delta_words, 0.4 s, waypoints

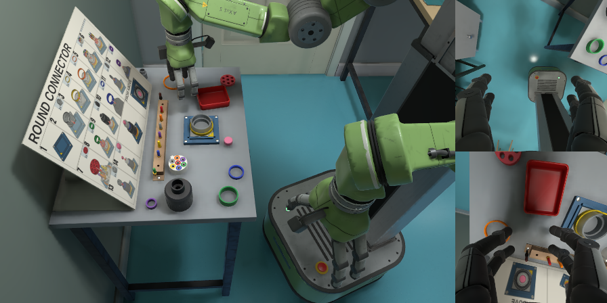R -97 685 719, 0 100 -1, 35 -1 -94, 60, tips 18 -38 147, 18 38 146, -18 38 146, -18 -38 146. L 185 573 235, 0 100 0, -40 0 92, 126, tips 18 74 147, 18 -74 147, -18 -74 147, -18 74 147. Base. Camera 749, 3 81 58, 100 -4 0

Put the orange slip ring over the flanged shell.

R left 34 down 24 away 70 tipaway 1 cw 1 open 1t500500500i500501500m500500500r500500500 L right 0 tipaway 0 B500500500
